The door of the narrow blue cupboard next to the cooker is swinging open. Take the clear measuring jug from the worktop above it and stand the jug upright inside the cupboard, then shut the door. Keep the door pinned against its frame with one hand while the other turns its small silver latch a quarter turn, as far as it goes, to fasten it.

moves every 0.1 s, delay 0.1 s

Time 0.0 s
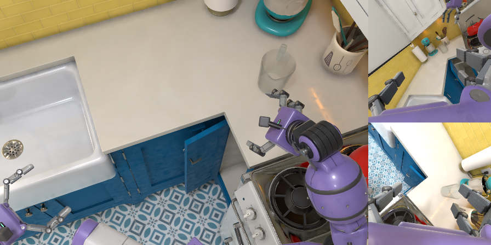C565 R549735362470578555551464578128e595748277 L413736317570508571563540433128e331798240

hold
R500499500 L500498500
R500495499e499492495 L500495499e500494499
R500489499e499484491 L500490499e501489497
R500484499e499480491 L500484499e501484497
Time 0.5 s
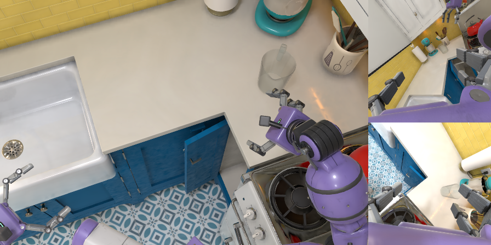C565 R549733362470578555551465578128e595746276 L413734317570508571563540433128e331797240

R501481499e499478493 L500481499e501480497
R501477500e499476495 L500477500e500476496
R500475500501500500500e499475497 L500475500e500474496
R500476500e499477497 L501476499501500500500e501476497
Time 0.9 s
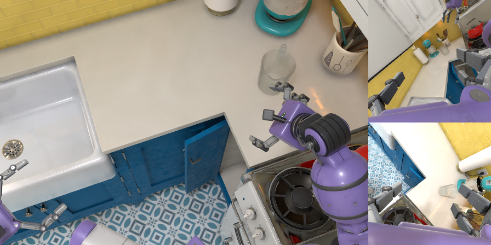C565 R549723361470578555551464578128e594736274 L413725317570508571563540433128e331788239

R500479499e500478497 L500479500e501479498
R500480500e500479497 L500480500e501479498
R500481500e500480498 L500481500e501480498
R500482500e501481498 L500482500e501481498
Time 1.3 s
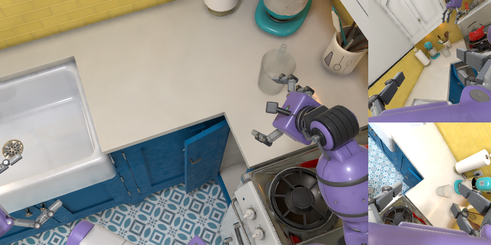C565 R549713361470578556551464578128e594724272 L413714316570508571563541434128e331776237

R500480500e501479498 L500481500e501480498
R500478500e500478498 L500479499e501478497
R500479500e500479498 L500479499e501478497
R500481500e501480497 L500481500e501480498
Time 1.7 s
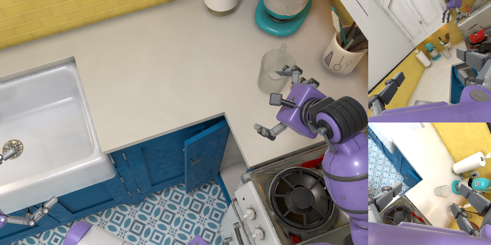C565 R549705361470578556551464578128e594717272 L413706316570507571563541434128e332769236

R500480500e501479497 L500480500e501479498
R500480499e501479497 L500480500e501479497
R500479499e501479497 L500479499e501478497
R500480499501500501500e502480497 L500480499e502480497
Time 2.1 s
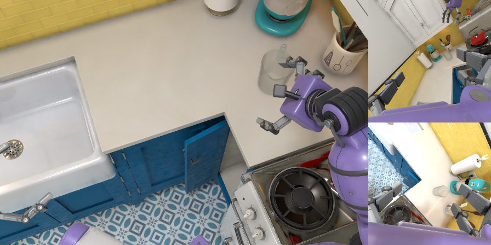C565 R549696361470577556551464578128e594707271 L413697316570507571563541434128e332760235

R500481500e502479496 L500480499e502480497
R500481500e502478497 L500481500e502479496
R500479500e502477498 L500480500501500501500e502478496
R500479499e502476497 L500480500e503478496
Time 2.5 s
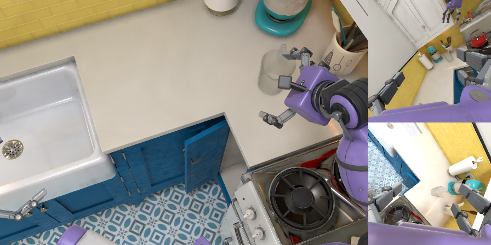C565 R549686361469577556551464578128e595695270 L413687316570507571562542434128e333748233

R500480500e502476497 L500480500e503478495
R500481500e503477497 L500481500e503479494
R500483501e503477497 L499482501e504480494
R500487502500500500500e504477496 L499486502499499500500e504483493
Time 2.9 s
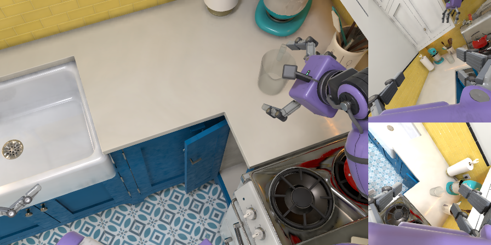C565 R549678360469577556551464578128e596687269 L413679316570507571562542434128e334741232

R500492502499500499500e503481497 L499493502e504488493
R499497503e501488498 L499498502499500499500e502493495
R498501503e499496500 L499502503
R499500501500500500500e499499500 L500500501499500500500
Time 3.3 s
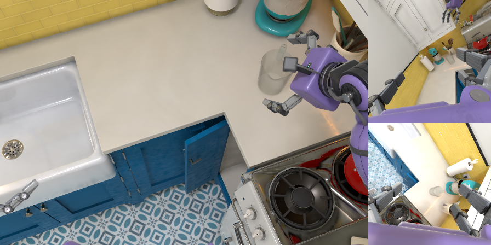C565 R549676362470578555551464578128e597679268 L412678317570508571563540433128e336736229

hold
hold
hold
R501507502501501503500
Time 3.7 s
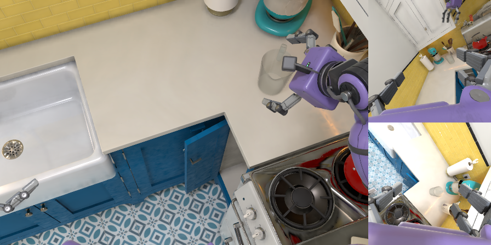C565 R549676362470578555551464578128e597679268 L413677317570508571563540433128e336736229

R501517507502502506500
R502526511504503510500 L500499500
R503534514505503512500
R503540516506504514500
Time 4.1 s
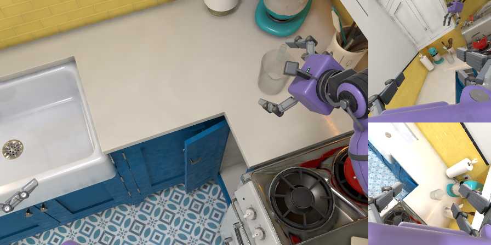C565 R549687367462571560558468575128e599682259 L412677317570508571563540433128e336736229

R503543518506504516500
R503544519506504516500
R503545519506505516500
R504545519506505516500
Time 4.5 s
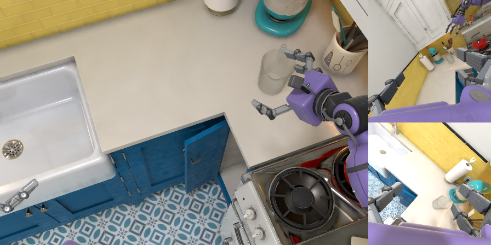C565 R550707375451555568570478568128e601688252 L412677317570508571563540433128e336736229

R504545519506506515500
R504545519506508514500
R503545520505509513500
R503544521503512512500
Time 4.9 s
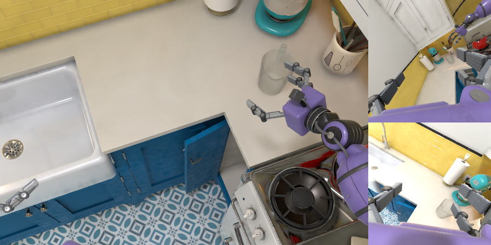C565 R552727383449538577580489559128e604696254 L413677317570508571563540433128e336735229

R504542521502514510500
R504539519501515508500
R504535518500517506500
R504532517499517504500
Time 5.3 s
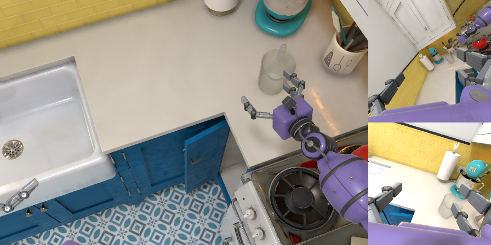C565 R553744392463530588592500539128e604696263 L413677317570508571563540433128e336735229

R504530517498517503500
R504528516497517503500
R504527515496517502500
R503524514496517501500
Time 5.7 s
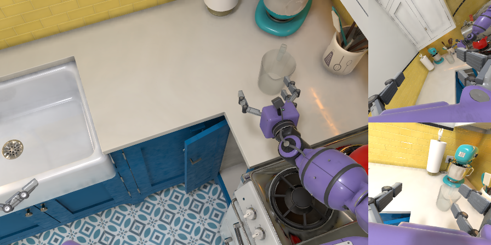C565 R555754398482532593598505518128e601692275 L412677317570508571563540433128e336735229

R503523513495518501500
R503521513495518500500
R503520513495517500500
R502519513495516500500
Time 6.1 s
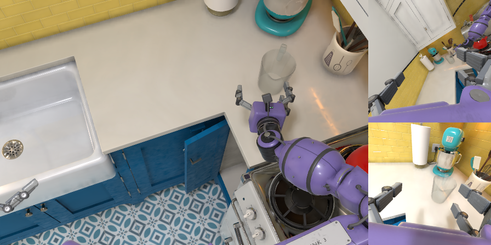C565 R557764404506539592599506491128e598695289 L412677317570508571563540433128e336735229

R502519512495517500500
R502519512495517500500
R503519512495517500500
R503519512495517500500
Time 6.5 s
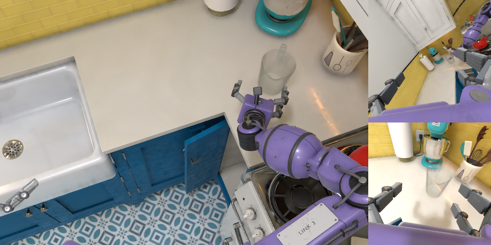C565 R558774410531546583593504463128e591703307 L413677317570508571563540433128e336735229

R502519512495516500500
R502517511496515500500
R502515509497514500500
R501511506497510500500
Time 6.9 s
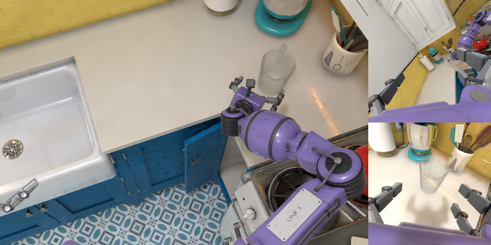C565 R559781414547551572583502445128e585709317 L413677317570508571563540433128e336735229

R501507504498506500500
R501503502499503500500
hold
hold
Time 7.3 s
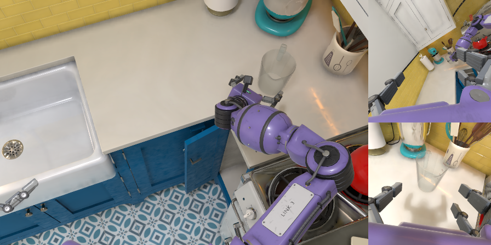C565 R559784416553553566578500438128e580712322 L413677317570508571563540433128e336735229

hold
R499500500e502505499
Re505513497
Re506517496
Re506517495
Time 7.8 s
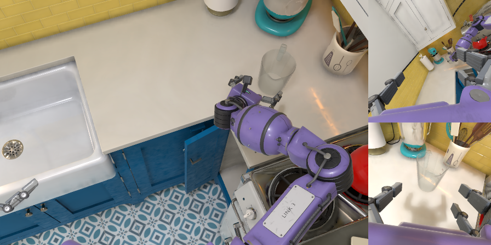C565 R559784416553553566578500438128e581715322 L412677317570508571563540433128e336736229

R501501500e506519495
Re506520495
Re505522495
Re504523495
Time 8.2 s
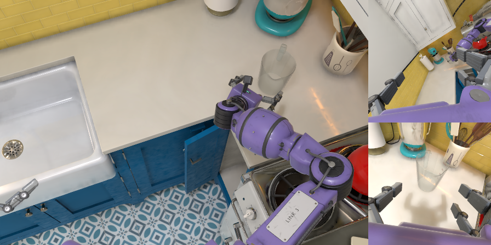C565 R559784416553553566578500438128e584725319 L412677317570508571563540433128e336736229

Re503525494
Re502528494
Re501529494
Re500532494
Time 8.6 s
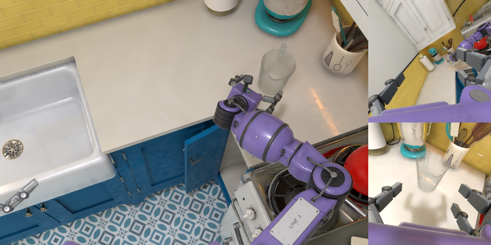C565 R559784416553553566578500438128e585733317 L413677317570508571563540433128e336735229

Re498534493
Re495536493
Re493539492
Re490540493
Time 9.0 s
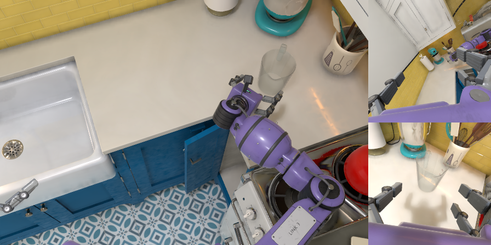C565 R559784416552553566578500438128e585748313 L413677317570508571563540433128e336735229

Re486540493
Re482541493
Re479540494
Re476539494
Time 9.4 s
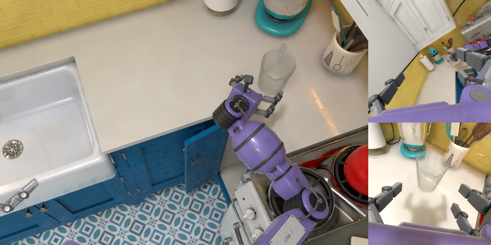C565 R560784416552554566578500438128e577769309 L413677317570508571563540433128e336736229

Re472538495
Re469536495
R499500500e466533496
Re463530497
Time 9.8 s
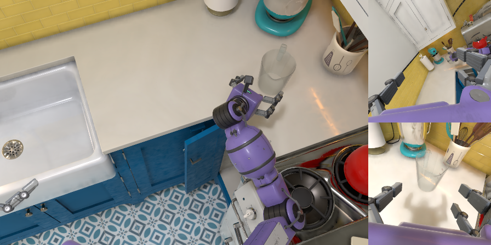C565 R560784416552554566579500438128e564785307 L413677317570508571563540433128e336735229

Re460528497
Re458525498
R499500500e469516499
hold
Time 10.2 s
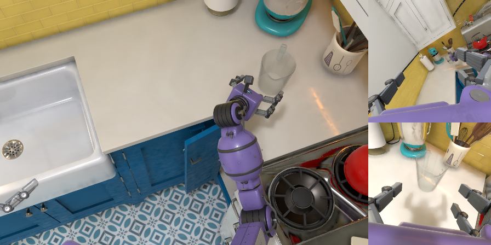C565 R560784416552554566579500438128e551794306 L413677317570508571563540433128e336735229

hold
hold
hold
R504505507
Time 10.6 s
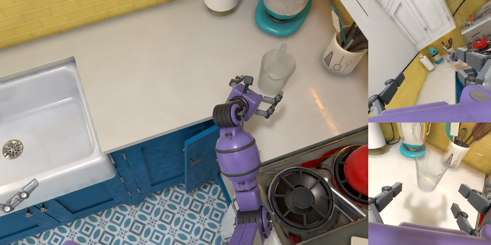C565 R560784415553553567578500438128e548795306 L413677317570508571563540433128e336735229

R509511514
R515517521
R520520525500499500500
R521519526
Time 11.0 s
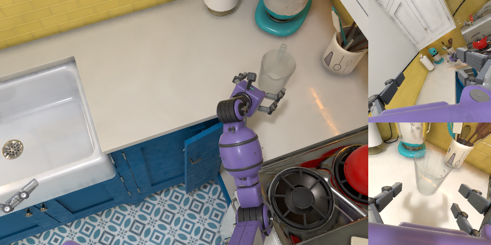C565 R564789423553553566578500438128e549794307 L413677317570508571563540433128e336735229

R520516525
R517511522
R515507519e499491510
R514505519e498491511
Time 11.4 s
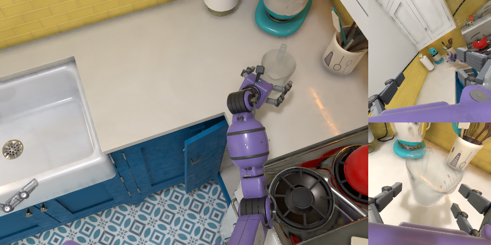C565 R573796433553553567579499438128e550789312 L413677317570508571563540433128e336735229

R514504519e500489512
R513503516e501489511
R511501513e500490508
R506500508
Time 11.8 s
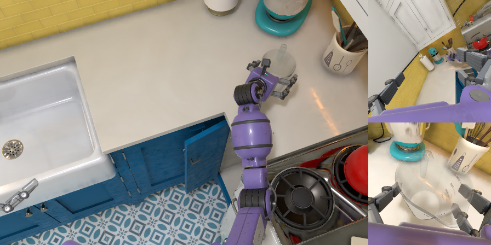C565 R578798441552553567579500438128e549785317 L413677317570508571563540433128e336735229

R502500502
hold
R500500500500499500472
hold
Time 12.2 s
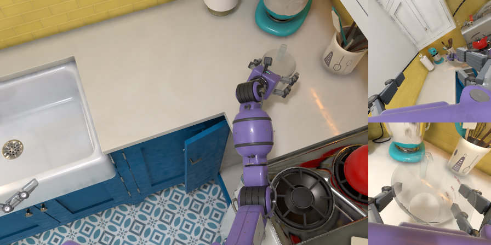C565 R579798442552553567579500439128e549783318 L412677317570508571563540433128e336735229

hold
hold
hold
hold
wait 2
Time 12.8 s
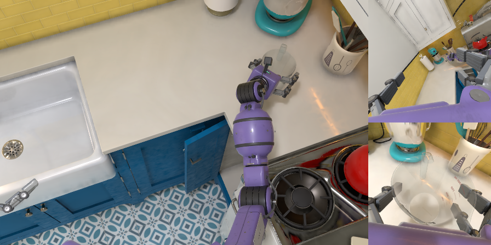C565 R579798442552553567579500439127e550783318 L413677317570508571563540433128e336735229

hold
hold
hold
hold
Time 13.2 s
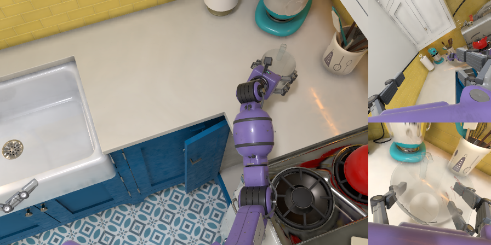C565 R579798442552553567579500439113e550783318 L412677317570508571563540433128e336735229

R497492496 L500509503499499500500
R493484491500501500500 L501519506497498500500
R486478483500502500500 L501526508496498500500
R479478475500504500500 L500529509495498500500
R472485468500506500500e489516489 L500532510495497500500
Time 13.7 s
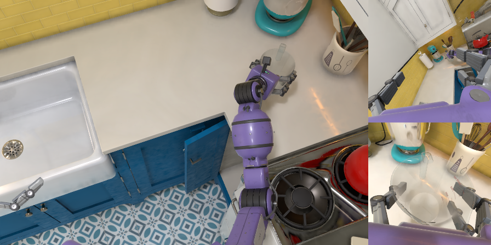C565 R576792438552553567579500438113e550785317 L413684320569511572564537433128e336738227

R468494463500508500500e483520487 L500532510495497500500
R467499460500509500500e481520486 L500532510494497500500
R466499460500510500500 L501531510494497500500
R466500459500510500500 L500531510494497500500
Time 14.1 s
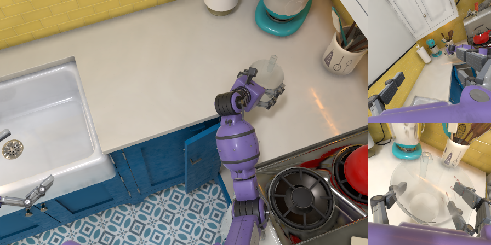C565 R563788422559553561572500430113e544793311 L413698324566517574567532433128e336741224

R466501459499510500500 L500532510494498500500
R466500460499510500500 L501532510495498500500
R466500460499510499500e474513491 L501532511495497500500
R466500459500509499500e460516487 L500532510494497500500
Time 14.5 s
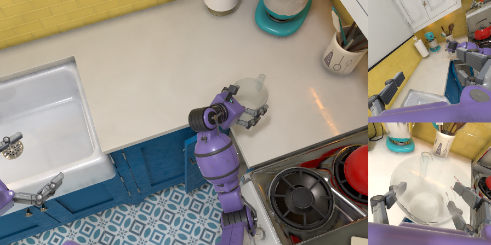C565 R549788404567553552561500421113e536799305 L413712329563522574570526433128e337744222

R465500459500509500500e446517482 L500532510494497500500
R465500459500510500500e438513478 L500531510495497500500
R465501459500510500500e435509475 L500532510495497500500
R466504460500510500500e436506469 L500532510494497500500
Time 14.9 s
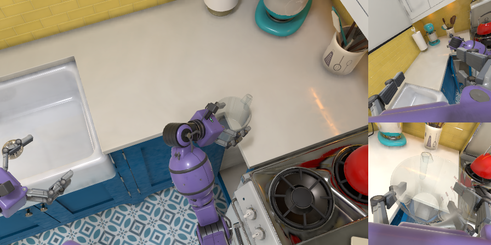C565 R532788384574553542549501413113e509807294 L414728334560529575573520434128e338746223

R468510461499509499500e447504467 L500532510494497500500
R476524468499507499500e471506466 L500531510495497500500
R485539477 L501532510494497500500
R495548487 L502531510494498500500
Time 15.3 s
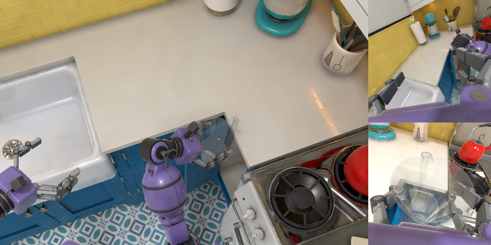C565 R521794369578553533539500408113e495809283 L414741338557534575575514436128e338749224

R500551493 L501531510495498500500
R502552495500499500500 L500532510495497500500
R501552495 L501531510494497500500
R502552494500498501500 L501531510494497500500
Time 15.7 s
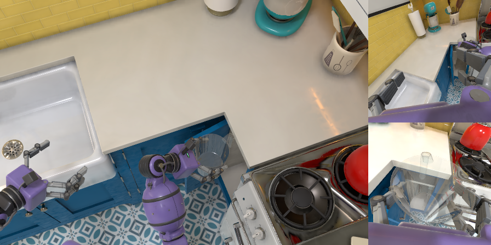C565 R521816365579552533539500408113e497813270 L414755343554540574578509438128e340755227

R502552495 L501531510495497500500
R502552496500498501500 L501532510495497500500
R502551496 L500531510494497500500
R503552496499498500500 L500526508495498500500
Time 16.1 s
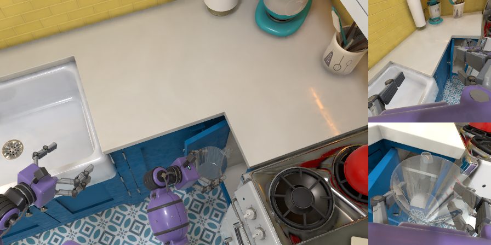C565 R522839363578552535540500409113e501814263 L415769347551546573580504441128e343761231

R504551498 L500519506497498500500
R505551498500497501500 L500510503
R504551499
R505548500500497501500
